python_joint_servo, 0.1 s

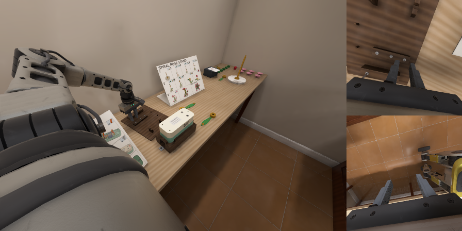R joints 103 56 -76 125 -69 106 -17, 328 -200 345, 0 0 -100, -100 0 0, 60. L joints -8 95 -29 81 -77 55 87, 295 596 65, 0 -1 -100, -98 -21 0, 26. Torso joints 470. Base. Head 45 42. Camera 99 59 550, 52 53 -67, 71 -71 0
right.servo_j([1.795, 0.975, -1.326, 2.174, -1.212, 1.844, -0.305])
right.gripper.move(0.060)
left.servo_j([-0.134, 1.655, -0.510, 1.408, -1.340, 0.954, 1.523])
left.gripper.move(0.026)
torso.move(0.470)
base.move(0.000, 0.000, 0.000)
head.move(0.786, 0.735)

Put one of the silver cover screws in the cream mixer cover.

left.servo_j([-0.136, 1.633, -0.492, 1.402, -1.377, 0.969, 1.538])
head.move(0.784, 0.735)
